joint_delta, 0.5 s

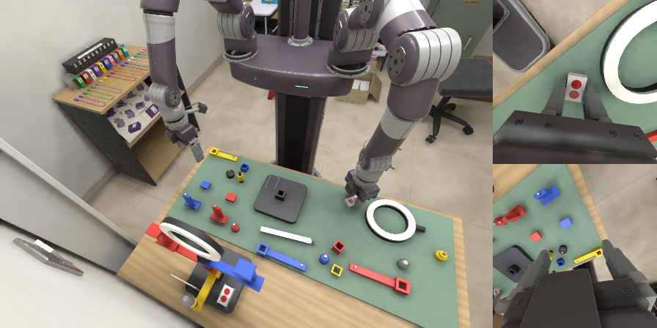R joints 5 33 22 102 0 23 14, 435 -221 197, 0 0 -100, -33 -94 0, 94. L joints 28 52 39 95 0 -5 -75, 323 327 25, 0 0 -100, 73 68 0, 32. Torso joints 836. Base. Camera 809 227 765, -53 -33 -78, -41 90 -11

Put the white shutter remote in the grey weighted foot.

L499470501526467502521487 B500500500
